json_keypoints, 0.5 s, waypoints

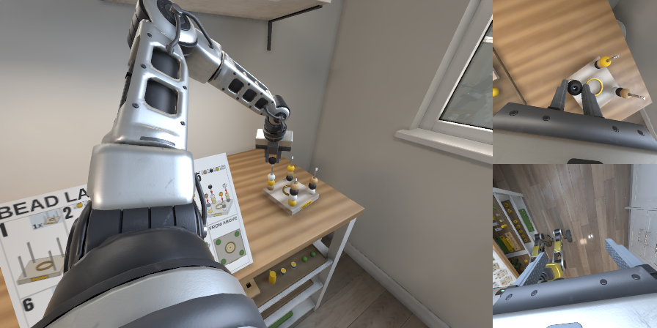R 305 -352 446, 0 0 -100, 0 -100 0, 110. L 432 533 166, 25 31 -91, 78 -63 0, 27. Base. Head 62 30. Camera 83 80 467, 41 77 -50, 88 -47 0
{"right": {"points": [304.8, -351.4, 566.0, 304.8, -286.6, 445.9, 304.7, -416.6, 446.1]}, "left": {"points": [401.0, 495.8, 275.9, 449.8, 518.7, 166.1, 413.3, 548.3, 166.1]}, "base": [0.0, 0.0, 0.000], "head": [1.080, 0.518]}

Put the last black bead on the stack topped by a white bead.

{"right": {"points": [305.0, -351.4, 566.0, 305.0, -286.6, 445.9, 304.9, -416.6, 446.1]}, "left": {"points": [400.6, 495.6, 241.5, 443.5, 523.3, 131.7, 418.9, 543.3, 131.7]}, "head": [1.078, 0.519]}
